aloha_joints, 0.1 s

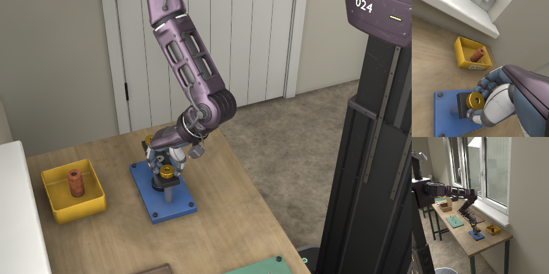R joints 75 38 -133 106 38 -80 158, 405 -242 110, 0 0 -100, 45 -89 0, 28, tips 13 18 104, 20 59 105, 4 58 104, -9 36 47, -18 35 43. Torso joints 872. Base. Camera 929 442 939, -51 -55 -65, -73 68 0
[1.315, 0.667, -2.316, 1.848, 0.664, -1.397, 2.753, 0.34, 0.013, 0.018, 0.104, 0.020, 0.059, 0.105, 0.004, 0.058, 0.104, -0.009, 0.036, 0.047, -0.018, 0.035, 0.043, 0.872, 0.000, 0.000, 0.000]

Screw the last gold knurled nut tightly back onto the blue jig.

[1.307, 0.756, -2.348, 1.920, 0.401, -1.301, 2.540, 0.49, 0.013, 0.013, 0.104, 0.020, 0.065, 0.105, 0.005, 0.065, 0.105, -0.009, 0.035, 0.050, -0.018, 0.034, 0.045, 0.872, 0.000, 0.000, 0.000]
